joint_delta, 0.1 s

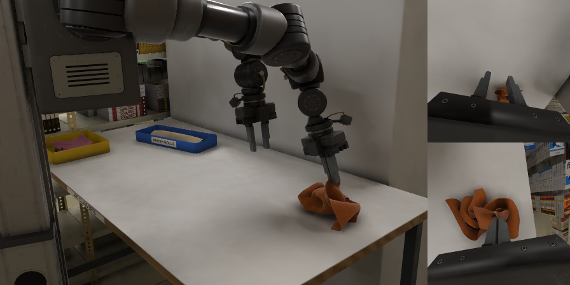R joints 81 -12 -122 44 -69 -3 -45, 626 -69 97, 20 -24 -95, 27 -92 29, 2. L joints 85 25 -108 99 -61 -8 80, 511 139 141, 5 -16 -99, 99 15 3, 35. Torso joints 858. Base. Camera 22 -938 514, 29 91 -29, 95 -32 -4

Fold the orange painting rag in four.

R517524525544493498520498 B500500500
